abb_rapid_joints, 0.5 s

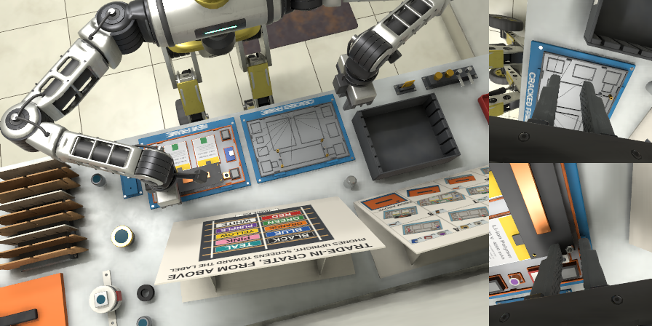R joints 92 52 -89 113 -88 92 152, 404 -204 25, 0 0 -100, 100 -1 0, 21. L joints 123 70 -102 130 -69 97 -30, 310 255 111, 0 0 -100, 100 -1 0, 25. Torso joints 232. Base. Camera 668 -67 989, -29 5 -96, 25 97 -2
T_ROB_R: MoveAbsJ [92.1,52.3,-88.6,113.4,-87.6,92.5,151.9], vmax, fine, tool0;
T_ROB_R: g_MoveTo 21.0;
T_ROB_L: MoveAbsJ [122.6,69.5,-101.7,130.1,-69.0,97.5,-29.6], vmax, fine, tool0;
T_ROB_L: g_MoveTo 24.9;
Set_torso [231.7];
Set_base [0.0,0.0,0.0];

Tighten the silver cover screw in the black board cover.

T_ROB_R: MoveAbsJ [92.1,52.3,-88.5,113.5,-87.5,92.6,150.3], vmax, fine, tool0;
T_ROB_R: g_MoveTo 15.2;
Set_base [-0.1,0.0,0.0];
